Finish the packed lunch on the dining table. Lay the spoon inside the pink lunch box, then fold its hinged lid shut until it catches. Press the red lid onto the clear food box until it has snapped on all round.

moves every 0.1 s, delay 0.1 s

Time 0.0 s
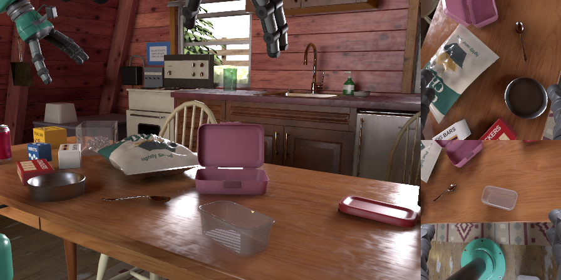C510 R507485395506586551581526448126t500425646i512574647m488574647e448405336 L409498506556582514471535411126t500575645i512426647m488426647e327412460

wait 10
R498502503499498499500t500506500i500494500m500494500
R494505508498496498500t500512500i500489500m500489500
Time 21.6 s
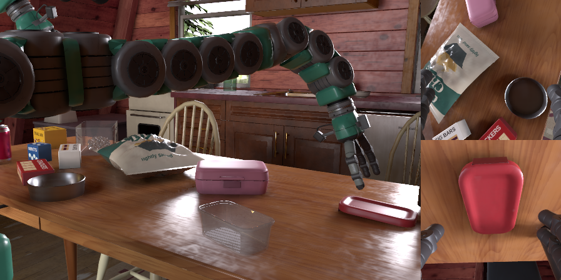C510 R589557468533592479554500584109t500436646i512562647m488562647e512491450 L409498506556582514471535411126t500575645i512426647m488426647e327412460

hold
R502504500i500501500m500501500
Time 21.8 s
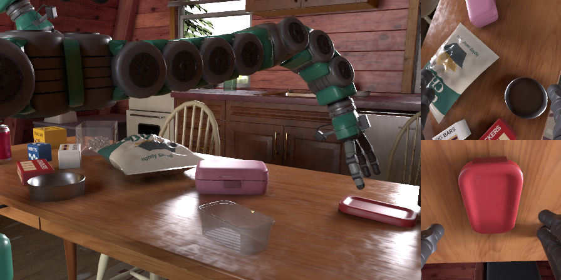C510 R589557468533592479554500584109t500436646i512562647m488562647e512492450 L409498506556582514471535411126t500575645i512426647m488426647e327412460

R504511499
R507520496
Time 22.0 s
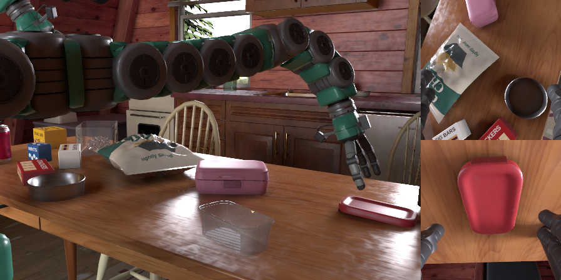C510 R590558468533592479554500584109t500436646i512562647m488563647e512492450 L409498506556582514471535411126t500575645i512426647m488426647e327412460

R508527495
R507526496e509521496
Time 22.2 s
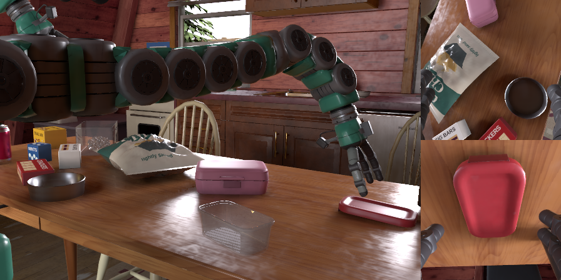C510 R591562467533592479554500584110t500436646i512563647m488563647e513496450 L409498506556582514471535411126t500575645i512426647m488426647e327412460

R505521499e508510495
R503516500500500500500e506505497
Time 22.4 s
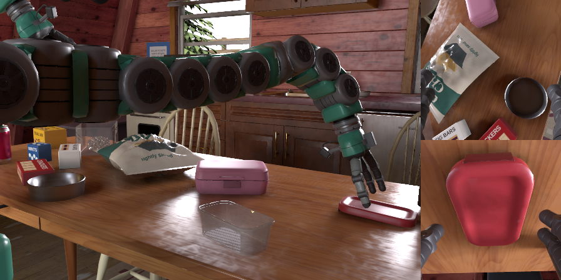C510 R593568466533592479554500584110t500436646i512563647m488563647e515501449 L409498506556582514471535411126t500575645i512426647m488426647e327412460

R502514499t500503500i500498500m500498500
R500513501i500499500
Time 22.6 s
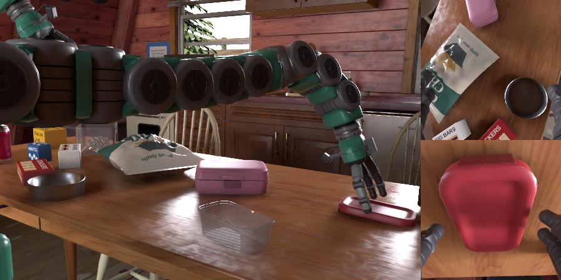C510 R593571466533592478554500584110t500436646i512563647m488563647e516502448 L409498506556582514471535411126t500575645i512426647m488426647e327412460

R500511501t500511501i500492501m500492501
R500507500t500502500i500497500m500497500
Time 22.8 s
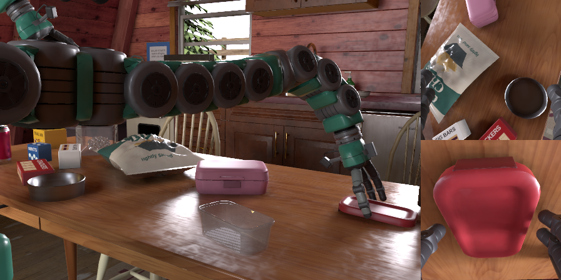C510 R593573466533592479554500584106t500439646i512562647m488561647e517504448 L409498506556582514471535411126t500575645i512426647m488426647e327412460

Rt500507501i500494501m500494501
Rt500514501i500488501m500488501
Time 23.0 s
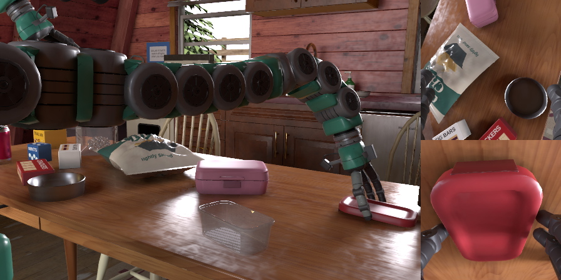C510 R593574466533592479554500584099t500443646i512559647m488558647e517505448 L409498506556582514471535411126t500575645i512426647m488426647e327412460

Rt500516500i500486501m500487501
Rt500519499i500481501m500485500
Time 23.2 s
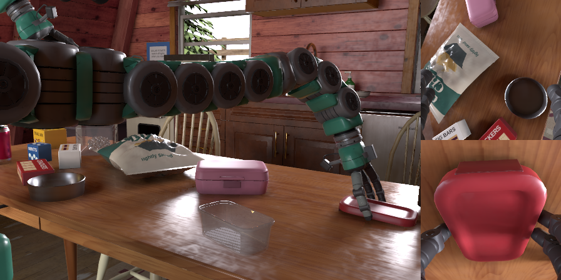C510 R593574466533592479554500584090t500449647i512557647m488554648e517504448 L409498506556582514470535411126t500575645i512426647m488426647e327412460

Rt500519499i500482501m500482500
Rt500519498i500480500m500479499
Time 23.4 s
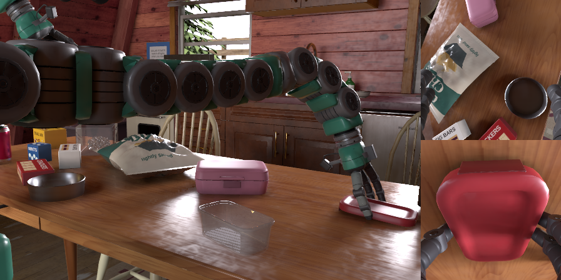C510 R593574466533592479554499584087t500451647i512555647m488554648e517504448 L409498506556582514470535411126t500575645i512426647m488426647e327412460

Rt500521498i500479500m500478499
Rm500477499
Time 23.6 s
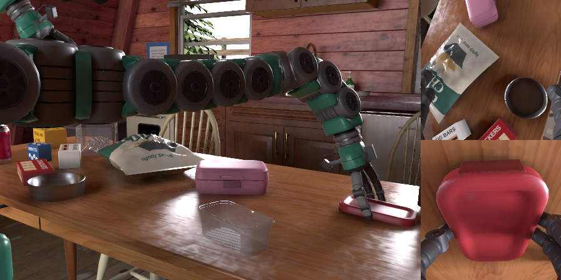C510 R593574466533592479554499584087t500450647i512554647m488553647e517504448 L409498506556582514471535411126t500575645i512426647m488426647e327412460

Rt500523497
R500500500m500478499
R500495499
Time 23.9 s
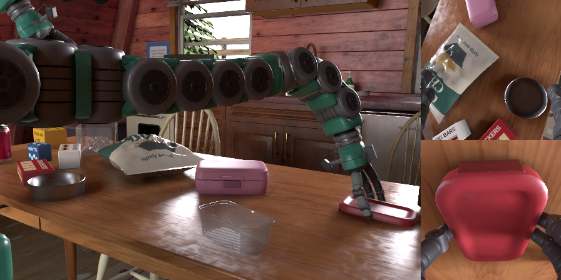C510 R593574466533592479554499584086t500450646i512554647m488553647e517504448 L409498506556582514470535411126t500575645i512426647m488426647e327412460

R499488499499500500500
R495476497500501499500
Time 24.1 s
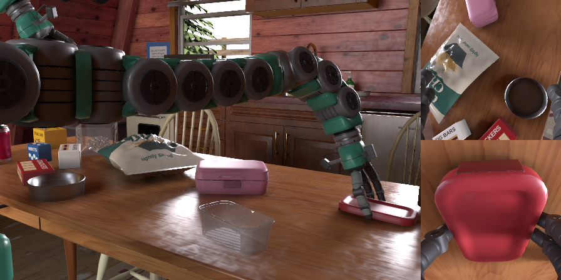C510 R593573466533592479554500584086t500450646i512553647m488553647e517503448 L409498506556582514471535411126t500575645i512426647m488426647e327412460

R490467496500502499500
R483470492501502500500e484452497
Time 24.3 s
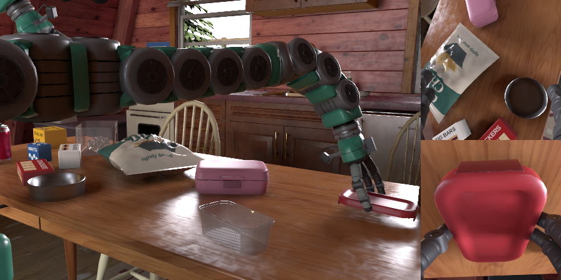C510 R592568466534592479555499583086t500449646i512553647m488552647e516498448 L409498506556582514471535411126t500575645i512426647m488426647e327412460

R478479489501503500500
R473487489502503500500
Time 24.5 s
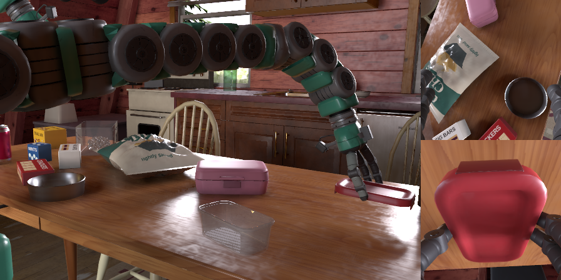C510 R588562464533592479556498583086t500449646i512553647m488552647e513488447 L409498506556582514470535411126t500575645i512426647m488426647e327412460

R471488487502504500500
R468486487503504499500
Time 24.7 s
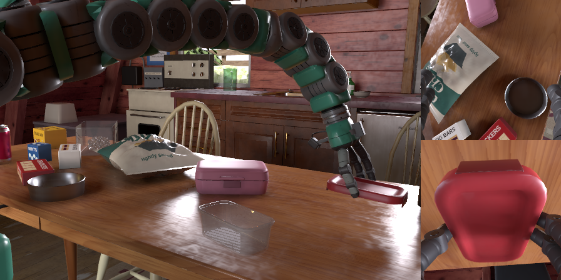C510 R583560461534592480558496581086t500449646i512553647m488552647e509479445 L409498506556582514470535411126t500575645i512426647m488426647e328412460

R466486486503504500500
R462486485503504500500
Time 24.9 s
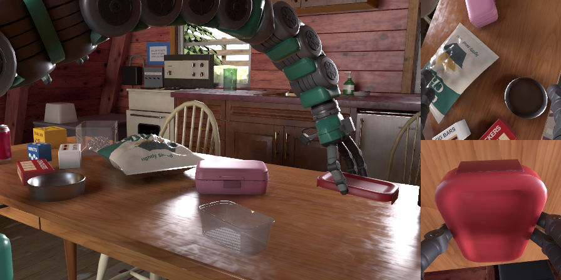C510 R576557459534592481560494579086t500449646i512553647m488552647e505470441 L409498506556582514470535411126t500575645i512426647m488426647e327412460

R460486482503505500500
R457486480504505500500
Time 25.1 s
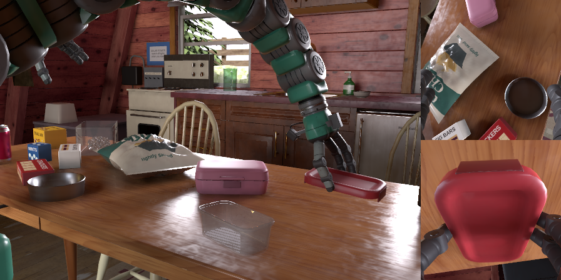C510 R568554456534592482562492578086t500449646i512553647m488552647e501461436 L409498506556582514470535411126t500575645i512426647m488426647e327412460

R455488479504506500500
R452492479503506500500
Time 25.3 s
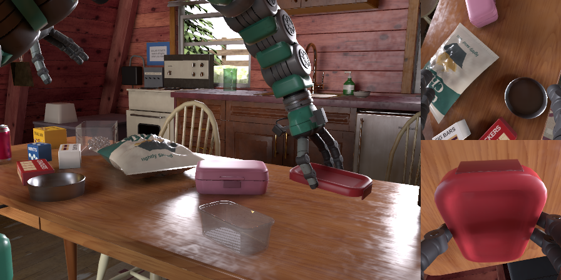C510 R558552452534593484565489575086t500449646i512553647m488552647e497453430 L409498506556582514470535411126t500575645i512426647m488426647e327412460

R451494478501506499500
R451496478499506498500
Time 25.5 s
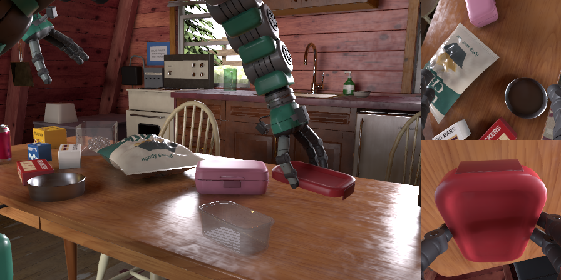C510 R548550448535592485568487573086t500449646i512553647m488552647e491446425 L409498506556582514470535411126t500575645i512426647m488426647e327412460

R451499478496508498500
R452501479495508498500
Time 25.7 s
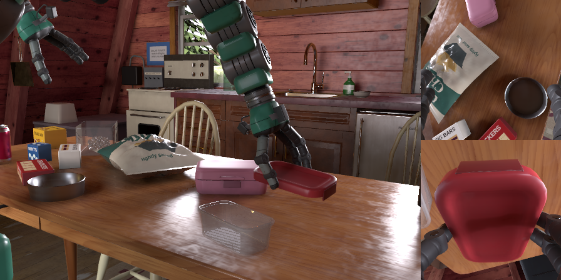C510 R537550444536591482570486570086t500449646i512553647m488552647e484442423 L409498506556582514470535411126t500575645i512426647m488426647e328412460

R451504479494508498500
R453505480494508497500
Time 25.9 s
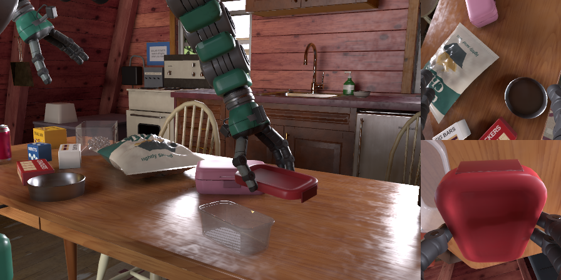C510 R527550439537590477573487567086t500449646i512553647m488552647e476439425 L409498506555582514470535411126t500575645i512426647m488426647e328412460

R457506482494507497500
R465506485495506498500
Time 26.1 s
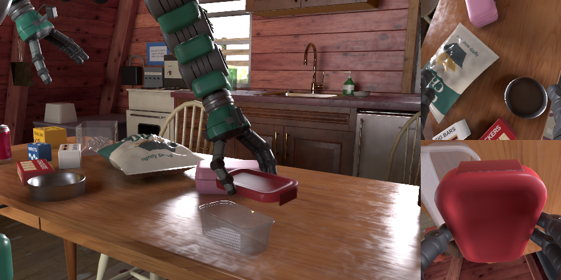C510 R518551435538588472576487563086t500449646i512553647m488552647e468438428 L409498506555582514470535411126t500575645i512426647m488426647e328412460

R476504490496504499500
R487502495498503500500
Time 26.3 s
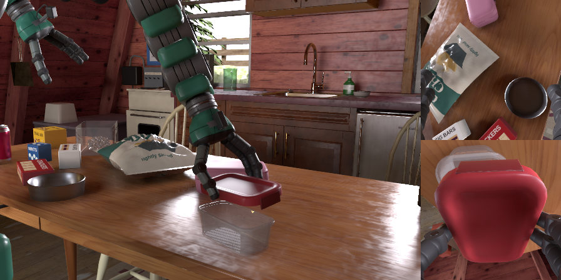C510 R511552432539586468578488561086t500449646i512553647m488552647e460438431 L409498506556582514470535411126t500575645i512426647m488426647e328412460

R495501498
hold
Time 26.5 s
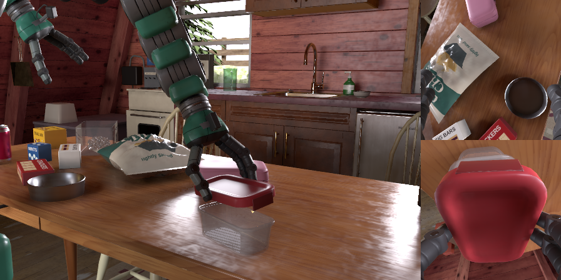C510 R509552431538586467579488560086t500449646i512553647m488552647e458439432 L409498506556582514470535411126t500575645i512426647m488426647e328412460

hold
hold
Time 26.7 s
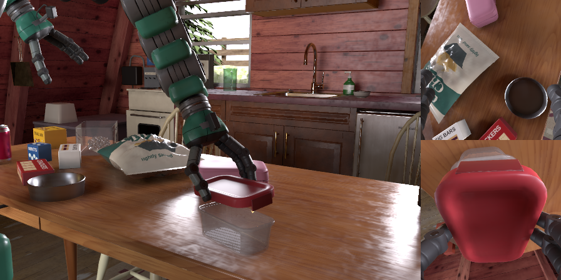C510 R509553431538586466579488560086t500449646i512553647m488552647e458439432 L409498506556582514471535411126t500575645i512426647m488426647e327412460

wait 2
R500501499
hold
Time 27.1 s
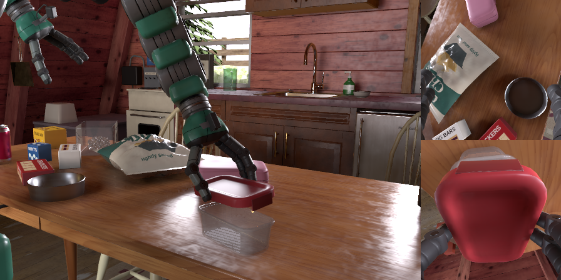C510 R509553431538586466579489560086t500449646i512553647m488552647e458439432 L409498506556582514471535411126t500575645i512426647m488426647e327412460

R500500500
hold
R500500500
R498504499500499501500
